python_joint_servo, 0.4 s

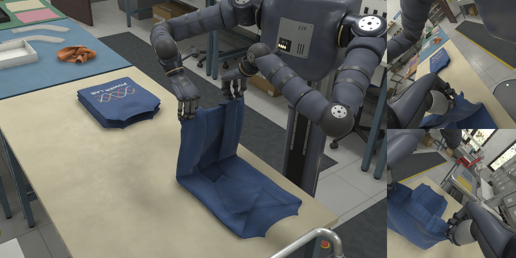R joints 57 53 -56 110 91 -69 -29, 474 -154 1080, 0 0 -100, 22 97 0, 2, tips 15 34 125, 22 52 126, 2 50 127, -13 47 122, -28 49 109. L joints 63 13 -76 123 70 -73 1, 274 -110 1079, 0 1 -100, 22 98 1, 0, tips 14 -37 125, 22 -53 126, 1 -51 125, -13 -47 122, -27 -49 109. Torso joints 823. Base. Camera 1375 627 1783, -64 -55 -54, -65 76 0
right.servo_j([0.988, 0.926, -0.983, 1.926, 1.586, -1.199, -0.506])
right.gripper.move(0.002)
right.move_thumb(0.015, 0.034, 0.125)
right.move_index(0.022, 0.052, 0.126)
right.move_middle(0.002, 0.050, 0.127)
right.move_ring(-0.013, 0.047, 0.122)
right.move_little(-0.028, 0.049, 0.109)
left.servo_j([1.093, 0.221, -1.335, 2.141, 1.223, -1.273, 0.013])
left.gripper.move(0.000)
left.move_thumb(0.014, -0.037, 0.125)
left.move_index(0.022, -0.053, 0.126)
left.move_middle(0.001, -0.051, 0.125)
left.move_ring(-0.013, -0.047, 0.122)
left.move_little(-0.027, -0.049, 0.109)
torso.move(0.823)
base.move(0.000, 0.000, 0.000)

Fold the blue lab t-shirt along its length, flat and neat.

right.servo_j([0.955, 0.821, -1.039, 1.878, 1.474, -1.146, -0.471])
right.gripper.move(0.000)
right.move_thumb(0.021, 0.078, 0.101)
right.move_index(0.018, 0.026, 0.113)
right.move_middle(0.005, 0.036, 0.119)
left.servo_j([1.024, 0.361, -1.364, 2.180, 1.201, -1.214, -0.090])
left.move_thumb(0.020, -0.079, 0.101)
left.move_index(0.018, -0.028, 0.114)
left.move_middle(0.005, -0.039, 0.119)
